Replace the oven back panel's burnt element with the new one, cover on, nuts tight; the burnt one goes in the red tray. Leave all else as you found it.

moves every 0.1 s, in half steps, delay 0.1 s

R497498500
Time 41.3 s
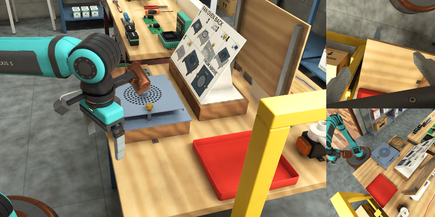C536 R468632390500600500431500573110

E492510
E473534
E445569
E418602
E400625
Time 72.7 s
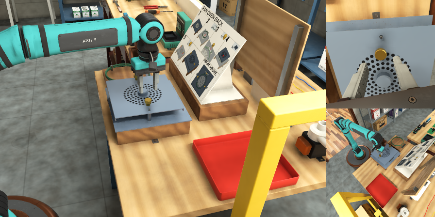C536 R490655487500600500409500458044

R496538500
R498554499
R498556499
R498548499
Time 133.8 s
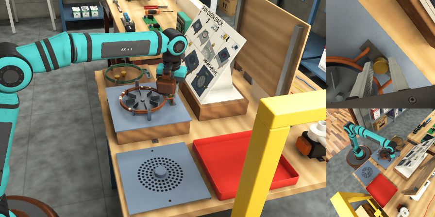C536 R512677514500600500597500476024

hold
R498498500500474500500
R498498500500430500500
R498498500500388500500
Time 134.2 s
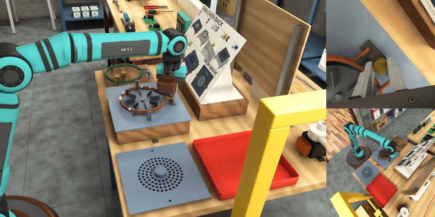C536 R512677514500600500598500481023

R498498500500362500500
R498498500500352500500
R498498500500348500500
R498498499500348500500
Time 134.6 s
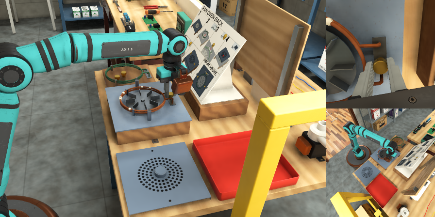C536 R512677514500600500586500552023

R497498500500348500500
R497498500500348500500
R498498501500348500500
R498498501500348500500
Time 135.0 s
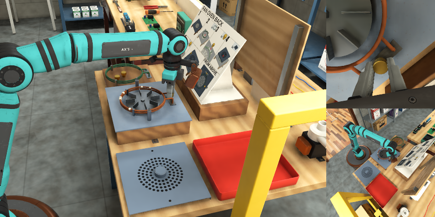C536 R512677514500600500519500598023

R498498500500348500500
R498498500502348498500
R498498499503348499500
R497498501501346498500
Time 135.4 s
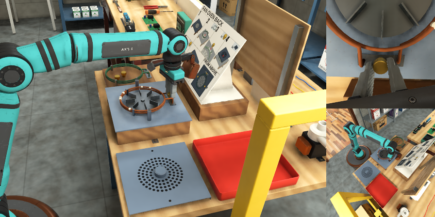C536 R512677513500600500440500580023

R497498500501346499500
R498498501500348500500
R498498501500348500500
R498498500502348500500
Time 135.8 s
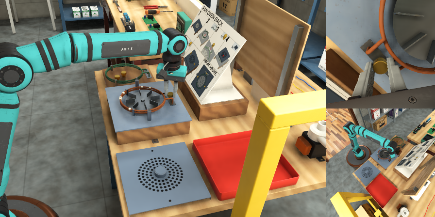C536 R512677513500600500400500509023

R498498500502348500500
R498498500502348500500
R497498501500348500500
R497500500500348500500
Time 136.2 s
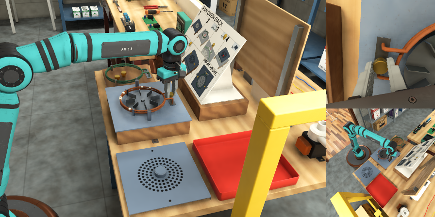C536 R512677513500600500420500440023

R497500500500348500500
R498500501500372500500
R498500501500416500500
hold
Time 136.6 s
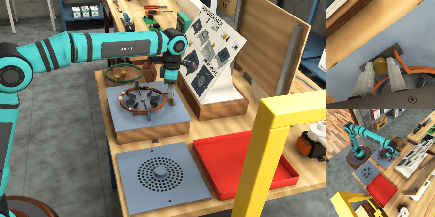C536 R512677513500600500495500400023

hold
hold
hold
R498500500500500500515
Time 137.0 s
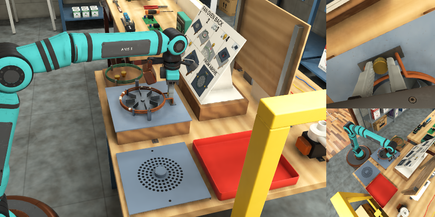C536 R512677514500600500506500400023

R498500500500500500505
hold
hold
R496494500500508500500
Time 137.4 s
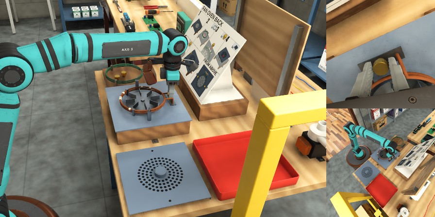C536 R512677514500600500507500400028

R496496500500548500500
R498496500500592500500
R498498500500630500500
R498498500500646500500
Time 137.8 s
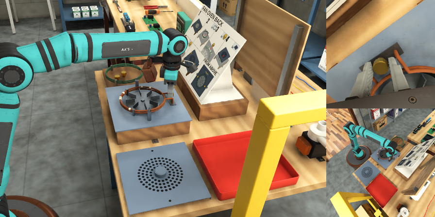C536 R512677514500600500479500402028

R498498501500650500500
R497496499500652500500
R497496500500652500500
R497496500500652500500
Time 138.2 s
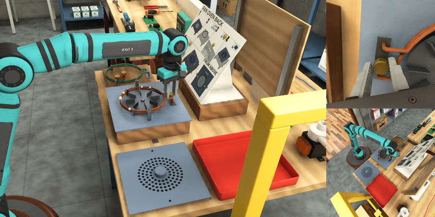C536 R512677514499600500414499449028

R497496501501652498500
R498498500500652498500
R496496498500652498500
R496498499500652500500
